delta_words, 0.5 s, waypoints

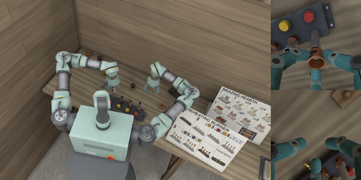R 240 1242 897, 0 100 -1, -18 -1 -98, 36, tips 0 -26 146, 23 13 146, -23 13 147. L -31 1212 873, 7 99 9, -97 4 25, 23, tips 0 20 146, 17 -9 146, -17 -9 146. Base. Camera 2232, 8 81 58, 99 -10 0

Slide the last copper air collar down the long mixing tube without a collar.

R right 0 open 1t500500500i500500500m500500500 L down 10 close 15t500490495i488507494m512509493 B500500500
